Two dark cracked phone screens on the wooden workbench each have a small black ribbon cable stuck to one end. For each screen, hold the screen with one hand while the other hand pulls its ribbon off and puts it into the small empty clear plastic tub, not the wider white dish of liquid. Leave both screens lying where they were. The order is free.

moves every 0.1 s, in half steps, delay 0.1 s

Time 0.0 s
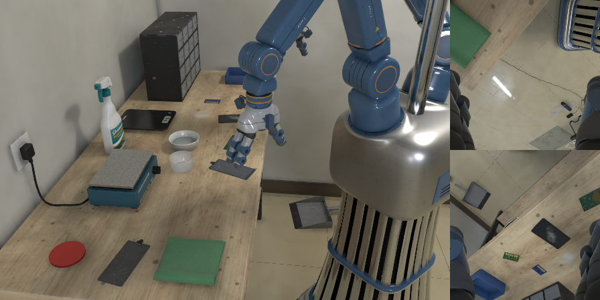C530 R555625629500600500419500441115t500428616i515570617m485570617e624540612 L516631477500600500581500559115t500572616i515429617m485429617e567530511

hold
R500504500 L500504500
R500516500e500516500 L500516500e500516500
R500530500e502532500 L500530500e502532500
R500542498e500542500 L500542500e500542500
R500550500e498542500 L500550500e496544499
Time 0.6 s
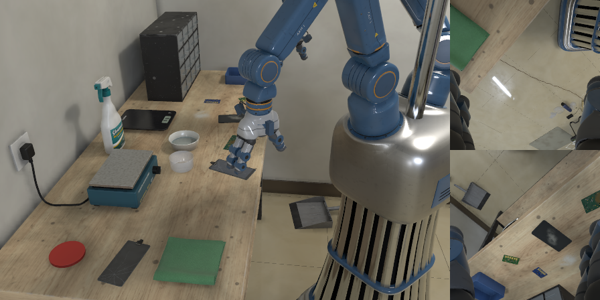C530 R554630629500600500419500441115t500428616i515570617m485570617e624544612 L516636477500600500581500558115t500572616i515429617m485429617e567534511

R502550500e498542502 L502550498e497544497
R500542498e500540500 L500542498e500540500
R500536498e500538500 L500536500e502540500
R500538500e500540500 L502538498e500540500
R500538500e500540500 L500538500e500540500
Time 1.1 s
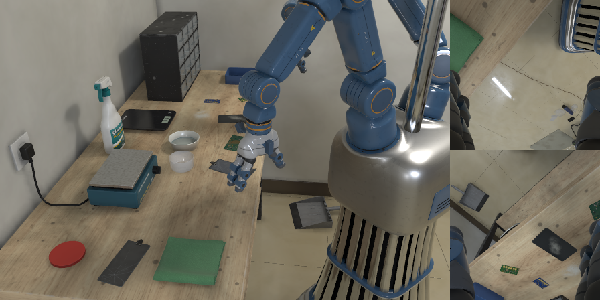C530 R555642628500600500419500441115t500428616i515570617m485570617e624556612 L516649477500600500581500559115t500572616i515429617m485429617e566546511

R500538500e500540500 L500538500e500540500
R500536500e502540500 L500538500e502540500
R500530500e502538498 L500532500e505538503
R502518500e504526499 L500516500e505526503
hold
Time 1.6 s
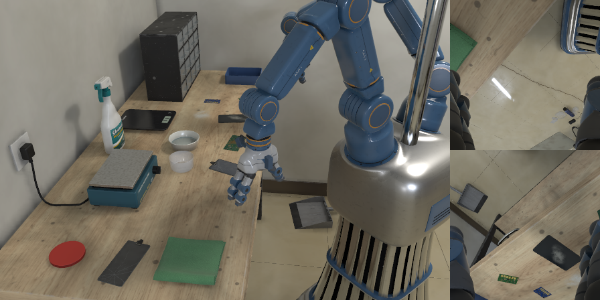C530 R555652628500600500419500441115t500428616i515570617m485570617e624567612 L516659477500600500581500559115t500572616i515429617m485429617e567557511

hold
hold
hold
hold
R500500500 L482506498500502500500
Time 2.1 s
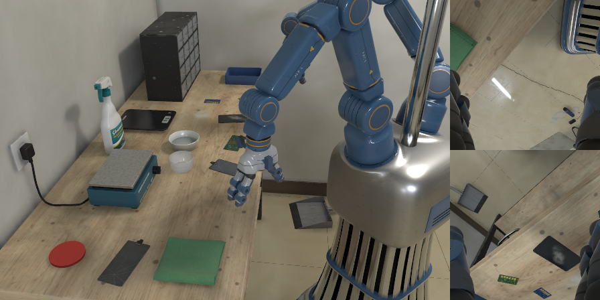C530 R555652629500600500419500441115t500428616i515570617m485570617e624568612 L516658477500600500581500559115t500572616i515429617m485429617e567558511

L462514496500504498500
L442520493500504498500
L426524490500504500500
L414526489502504498500
L407528487502506498500
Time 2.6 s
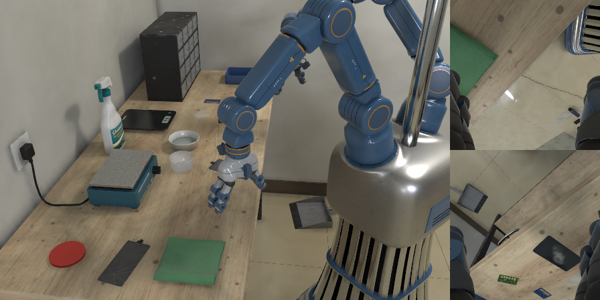C530 R555652629500600500419500441115t500428616i515570617m485570617e624568612 L501663475501600500583499556115t500572616i515429617m485429617e557563507

L403530486500506500500
L405530487500506500500
L406530489500506500500
L407530487500506500500
L413528486500504498500
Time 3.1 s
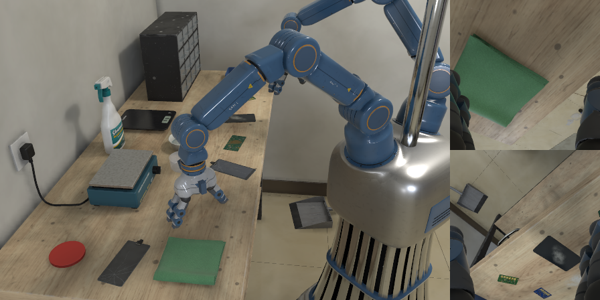C530 R555652629500600500419500441115t500428616i515570617m485570617e624568612 L475671471503600501586497551115t500572616i515429617m485429617e538581501

L423528489500504500500
L436528492500504500500
L452528493502504500500
L468530495502504502500
L482528496
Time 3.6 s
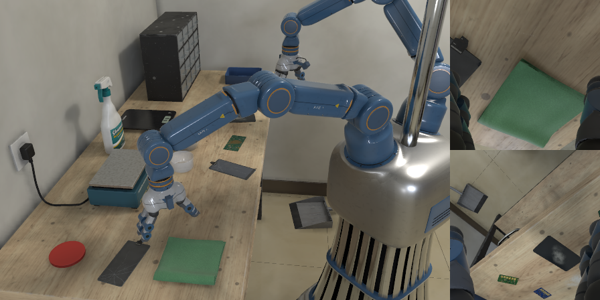C530 R555652629500600500419500441115t500428616i515570617m485570617e624568612 L457680469505600503588494547115t500572616i515429617m485429617e524606498

L494516499
hold
hold
hold
Lt500505497i500494496m500494496
Lt500511493i500491494m500491494
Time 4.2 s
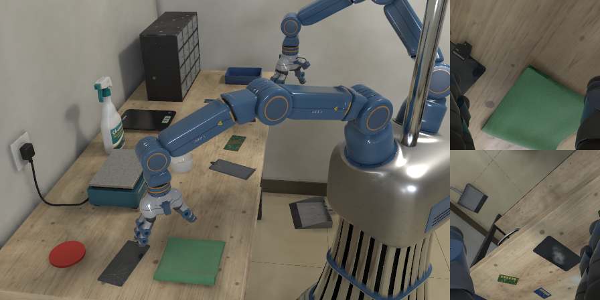C530 R555652629500600500419500441115t500428616i515570617m485570617e624568612 L456683469504600503588495547115t500572616i515429617m485429617e522611498

Lt500516488i500492494m500492494
Li500491493m500491493
hold
Li500495496m500495496
Lt500502498
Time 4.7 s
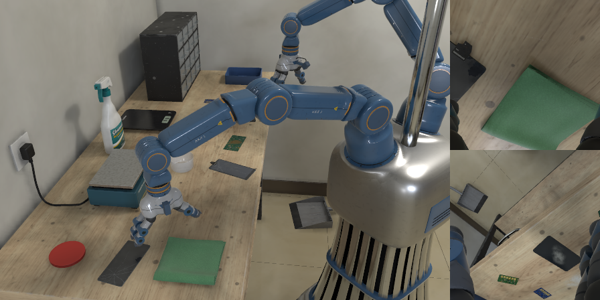C530 R555652629500600500419500441115t500428616i515570617m485570617e624568612 L456683469504600503588495547115t500587605i515420610m485420610e522610498

hold
hold
L497516497
L492532492498502502500
L492536492
L495530495
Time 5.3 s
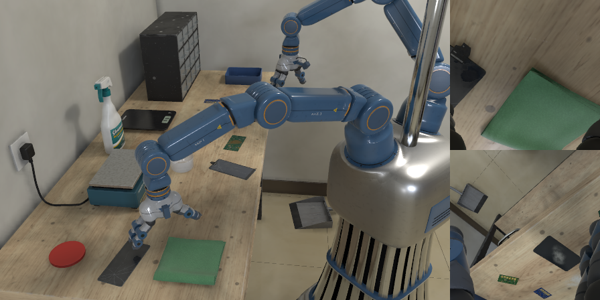C530 R555652629500600500419500441115t500428616i515570617m485570617e624568612 L455686468504600502589496546115t500589603i515417608m485417608e521614498

L498522498
L498518498
L498514498
L500510500
hold
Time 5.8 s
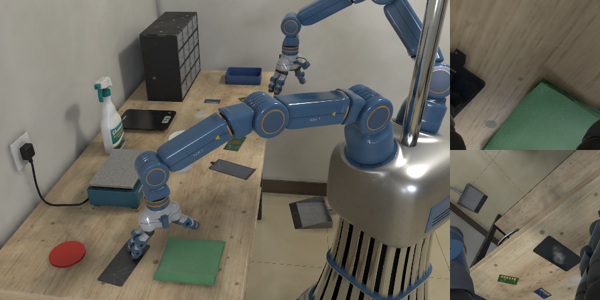C530 R555652629500600500419500441115t500428616i515570617m485570617e624568612 L454692467503600501589497546115t500589603i515417608m485417608e520619497

L502504500500500500500
Li500499500m500499500
hold
hold
L503504507
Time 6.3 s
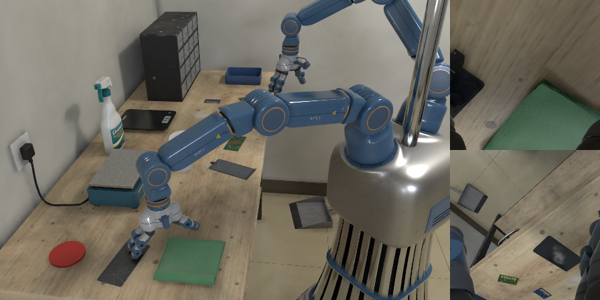C530 R555652629500600500419500441115t500428616i515570617m485570617e624568612 L454693467502600501589498546115t500589603i515416608m485416608e521618497

L505506515
L508504526
L510504537
L515502544501500496500
L517502551
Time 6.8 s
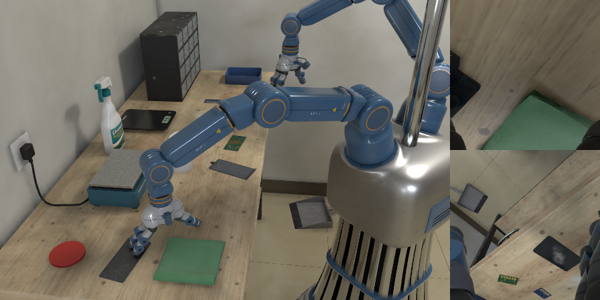C530 R555652629500600500419500441115t500428616i515570617m485570617e624568612 L455693472502600501589498546115t500589603i515414607m484414607e521612500

L516502557503502497500e507466516
L517502559503500497500
L516502563503496497500
L516502567503492497500
L513502569503488497500
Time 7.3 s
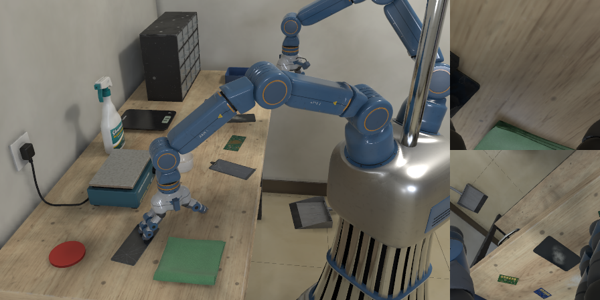C530 R555652628500600500419500441115t500428616i515570617m485570617e624568612 L459693487503600501588497548115t500589603i515414606m484414606e523601505

L511502570503484495500
L510502572503482495500
L510502574501482496500
L510502574501482496500
L510502572503482497500
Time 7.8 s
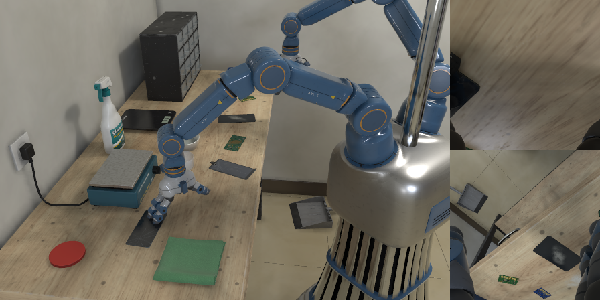C530 R555652629500600500419500441115t500428616i515570617m485570617e624568612 L462693505503600502579496561115t500589603i515414606m484413606e523595514

L513502569503482497500
L516502567503480497500
L520502564503480497500
L525502561503482497500
L530502558503482497500
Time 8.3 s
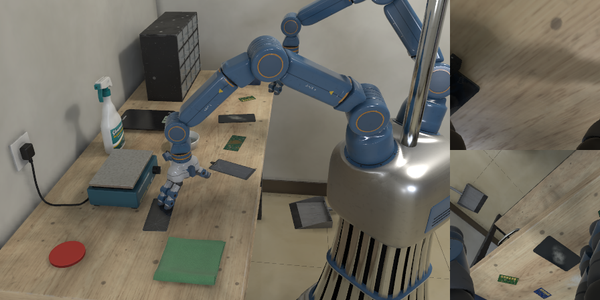C530 R555652629500600500419500441115t500428616i515570617m485570617e624568612 L465692523504600503567495574115t500589603i515413606m485413606e524591523

L535502553503480497500
L538502548505480497500
L542500542505482497500
L545502537503482497500
L545502535502480498500
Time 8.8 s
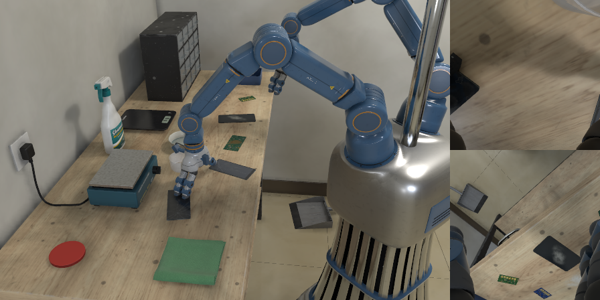C530 R555652629500600500419500441115t500428616i515570617m485570617e624568612 L474692537504600506553493585115t500589603i515413606m485413606e528584528

L546502531502480498500
L545502529503480497500
L541500526505482497500
L538500523504484499500
L534502520502486498500
